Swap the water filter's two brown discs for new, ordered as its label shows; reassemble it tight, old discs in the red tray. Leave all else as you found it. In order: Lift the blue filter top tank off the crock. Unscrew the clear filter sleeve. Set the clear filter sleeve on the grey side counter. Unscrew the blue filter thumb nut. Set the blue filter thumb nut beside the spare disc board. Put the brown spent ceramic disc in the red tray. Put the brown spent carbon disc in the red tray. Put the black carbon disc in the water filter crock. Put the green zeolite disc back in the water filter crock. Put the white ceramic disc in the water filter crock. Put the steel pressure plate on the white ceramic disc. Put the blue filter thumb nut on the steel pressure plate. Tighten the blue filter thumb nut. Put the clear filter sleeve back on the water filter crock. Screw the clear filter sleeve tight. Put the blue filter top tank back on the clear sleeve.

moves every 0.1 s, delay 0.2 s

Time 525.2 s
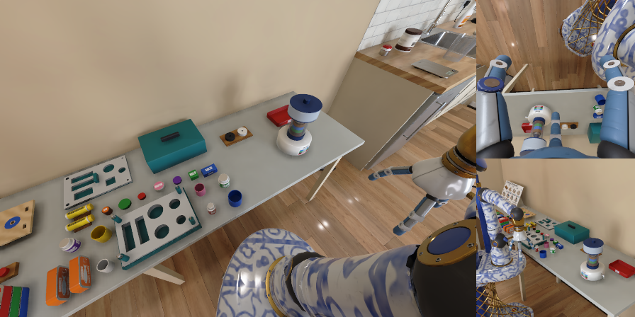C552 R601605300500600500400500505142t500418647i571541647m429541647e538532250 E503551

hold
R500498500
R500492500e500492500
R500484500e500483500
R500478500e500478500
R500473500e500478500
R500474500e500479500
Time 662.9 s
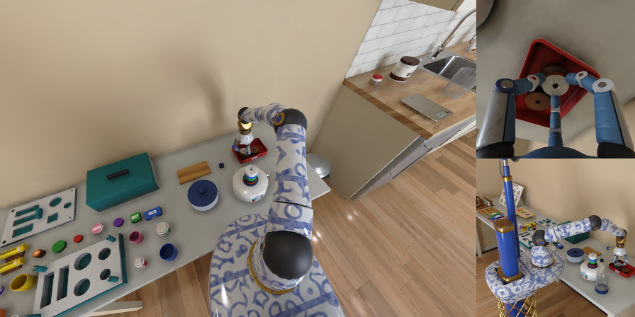C553 R508698417500600500458500591038t500473646i523513645m476513646e538593353 E483553

R500495500
hold
hold
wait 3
R500488498
R500476495
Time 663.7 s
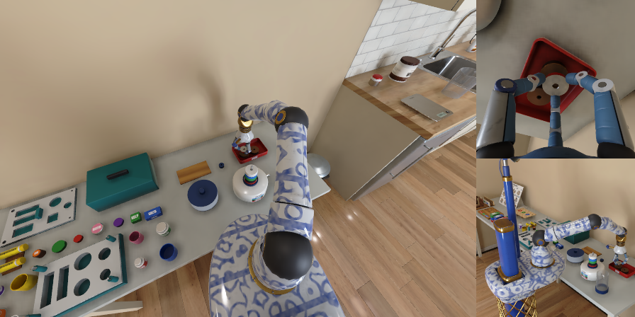C553 R508696417500600500458500591038t500473646i523513645m476513646e538592352 E483553

R502466485
R503460476499500499500
R504459468
R504462462e513458472
R505466459
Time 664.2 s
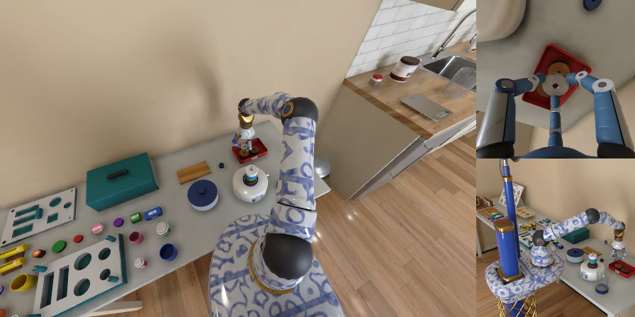C553 R509682411500600500458500591038t500473646i523513645m476513646e540579347 E483553

R506468456
R506471454
R506473453
R506475452
R506479452e501471459
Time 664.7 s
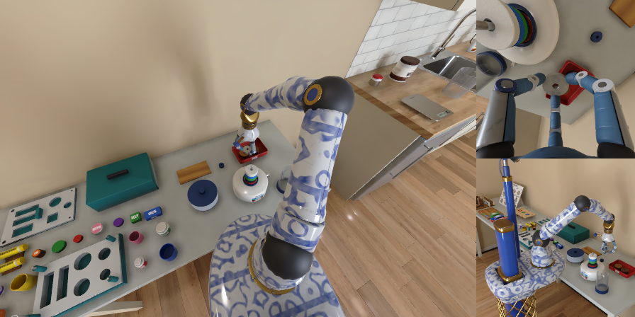C553 R511664389501600501458499591038t500473646i523513645m476513646e545556329 E483553

R505486457e500478465
R504493465
R503501480
R501506492
R500505498
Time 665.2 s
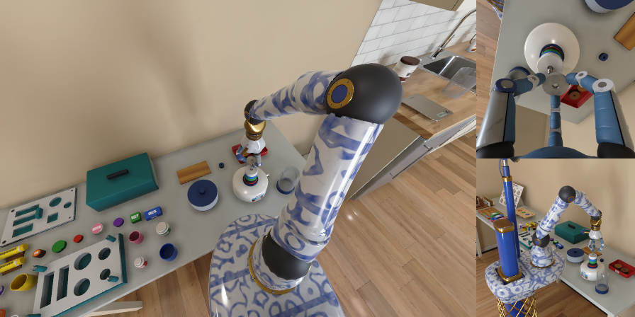C553 R514655366500600501458500591038t500473646i523513645m476513646e544542309 E483553

hold
hold
hold
Ri492496498
hold
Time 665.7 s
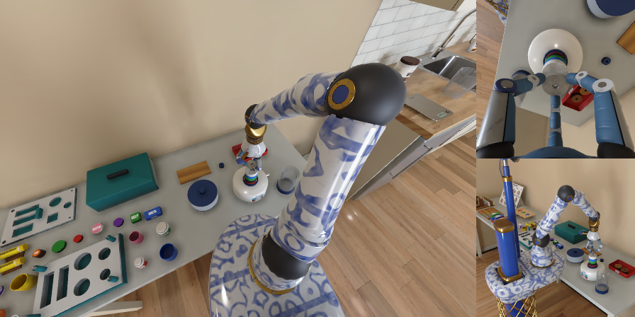C553 R514656363500600500458500591038t500473646i523513645m476513646e544542309 E483553

hold
R501501500
R501503500
R501504500
R500505500
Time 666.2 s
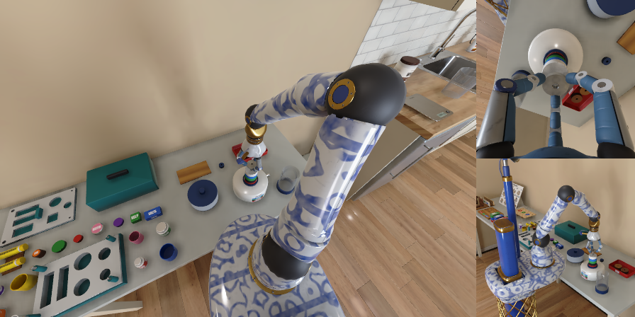C553 R514657363500600500458500591038t500473646i523513646m476513646e544542309 E483553

R499505500
R500505500
R500505500
R500505499
R500504499
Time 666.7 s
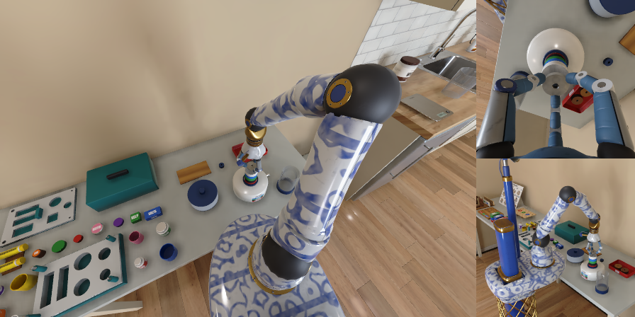C553 R514660363500600500458500591038t500473646i523513646m476513646e545543311 E483553

R500504500
R500505500
R500505500
R500505500
R500505500
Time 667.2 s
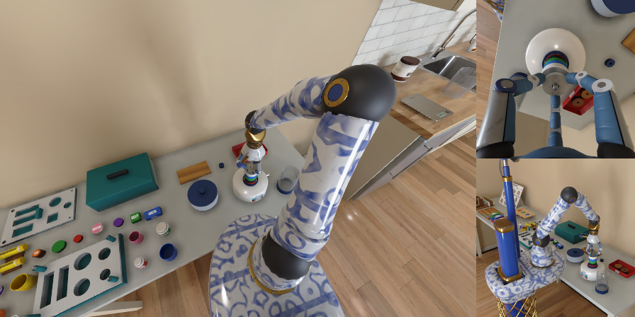C553 R514663363500600500458500591038t500473646i523513646m476513646e545544313 E483553

R500504500
R500500500
hold
hold
hold
hold
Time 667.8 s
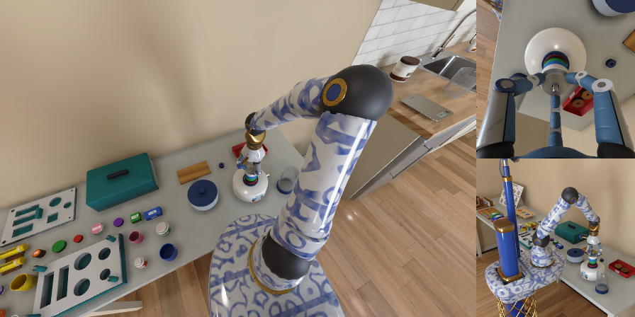C553 R514664363500600500458500591038t500473646i523513646m476513646e545545314 E483553

hold
R500499500i492496497m508495497
Rt500503499i496498499m504498499
Rt500499500i501500500m499500500
Ri501501500
Rt500498500i502501500m499501500
R500499499t500498500i502501500m499501500
R500498499t500496500i503502500m497502500
R500496500t500495500i505503500m495503500
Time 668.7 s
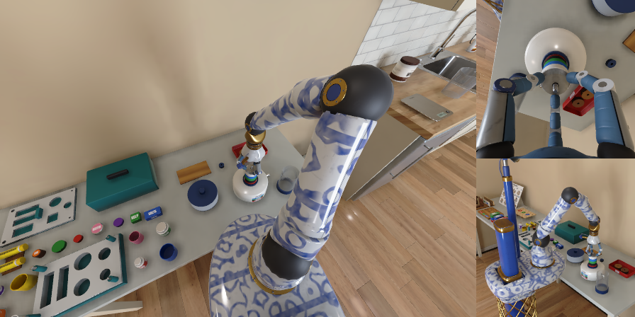C553 R514664363500600500458500591042t500471646i525514646m474514646e545544314 E483553

R500487500t500495500
R500478501i503502500m497502500
R498471502500497500500
R494470506500492500500
R485483513500483500500
